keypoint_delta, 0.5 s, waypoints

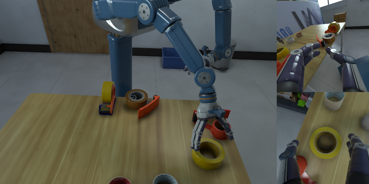R 274 582 475, 16 84 -51, -96 0 -30, 126, tips 0 -75 145, 12 74 147, -12 74 147. L 259 532 890, -86 21 -47, -42 25 87, 14, tips 0 16 145, 12 -14 146, -12 -15 146. Camera 671, 0 60 80, 100 -1 0

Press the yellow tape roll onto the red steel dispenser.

R495558500499500500499500499t500499501i500500500m500500500 L500500500502499496498502504t500500499i500500500m500501500
